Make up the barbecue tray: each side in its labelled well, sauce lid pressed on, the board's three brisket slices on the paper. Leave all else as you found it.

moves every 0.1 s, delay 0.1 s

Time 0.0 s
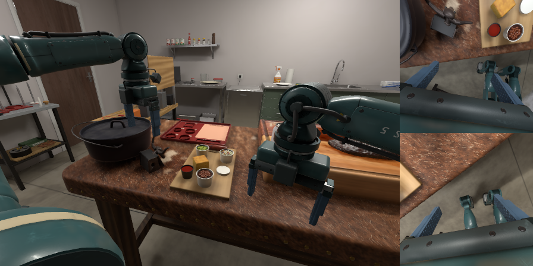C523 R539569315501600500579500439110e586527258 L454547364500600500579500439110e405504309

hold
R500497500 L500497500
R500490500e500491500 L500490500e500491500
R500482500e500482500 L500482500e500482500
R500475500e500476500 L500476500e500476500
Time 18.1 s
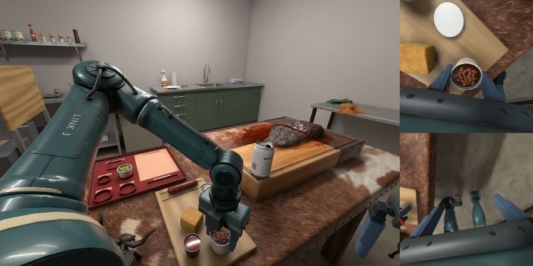C523 R572569282501600500579500439110e615531223 L509603320500600500579500439056e447512335

L484459510
L470469518
L459485525e445519492
L453496530
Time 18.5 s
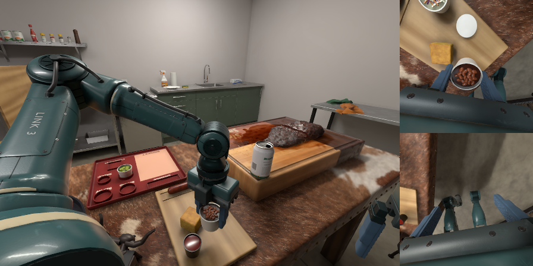C523 R572569282500600500579500439110e615531223 L500590326500600500579500439056e433509331

L452499531
L452500531
L452500531
L452500531
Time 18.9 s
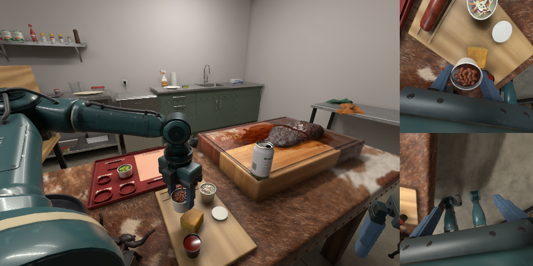C523 R572569282501600500579500439110e615531223 L481589338501600500579500439056e410523326

L452500531500500501500
L452501531
L452501532
L451501531500500501500e490543487
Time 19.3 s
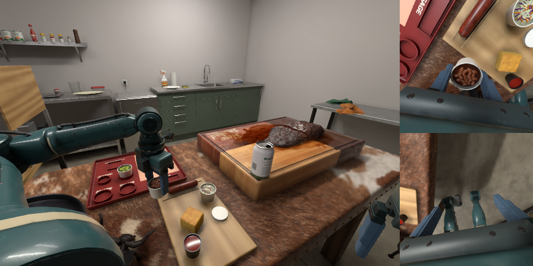C523 R572569282501600500579500439110e615531223 L459589353501600500579499439056e394549317

L451501531e493533488
L451501531e495523490
L451501531e497514493
L454506530e498512494
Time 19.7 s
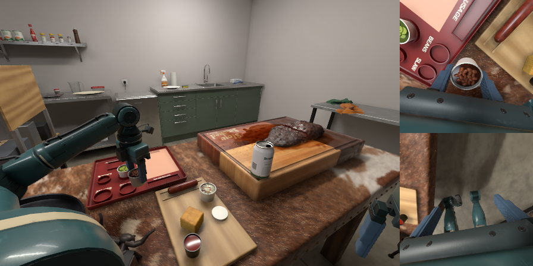C523 R572569282501600500579500439110e615531223 L439589365501600500579499439056e392560313

L459512527e499508496
L473518518501500501500e498507495
L486521509
L495514503
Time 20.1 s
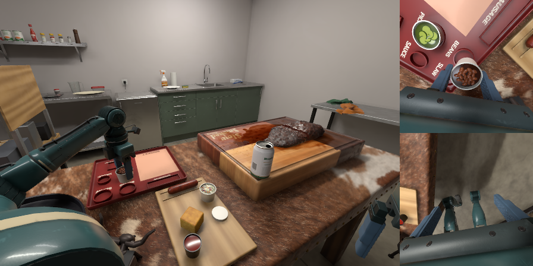C523 R572569282501600500579500439110e615531223 L428596373500600500579500439056e392563311

hold
hold
L500500500
L500502500
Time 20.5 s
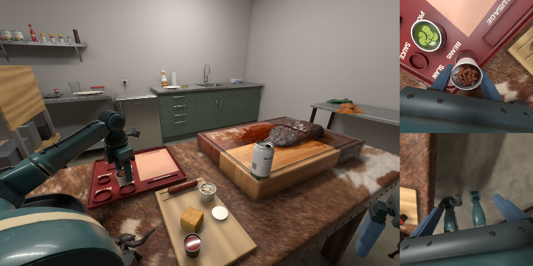C523 R572569282501600500579500439110e615531223 L427598373500600501579500439056e392564311

L500508501
L500516501
L500521501
L500521501
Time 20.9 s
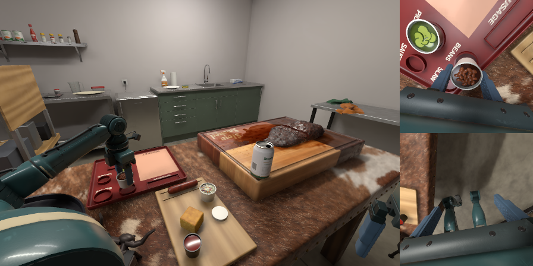C523 R572569282501600500579500439110e615531223 L427603373500600500579500439056e391565310

L500518501
L499516499
L499500500500500500500
hold
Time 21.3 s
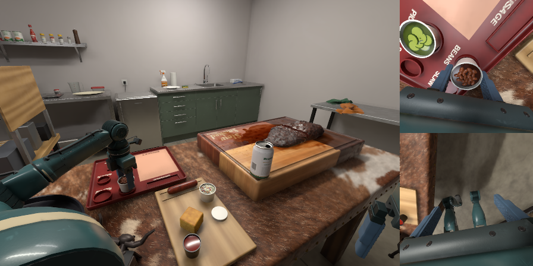C523 R572569282500600500579500439110e614531223 L427606374499600501579501439056e391566310

hold
hold
hold
hold
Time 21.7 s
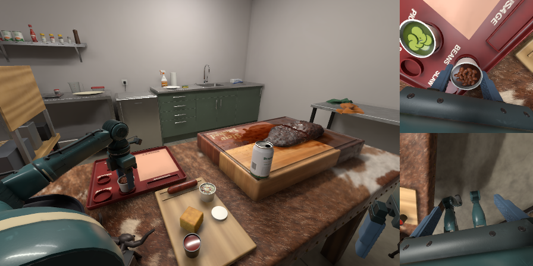C523 R572569282500600500579500439110e614531223 L427606374499600501579501438056e391565310

Le498495499
Le497491499
hold
hold
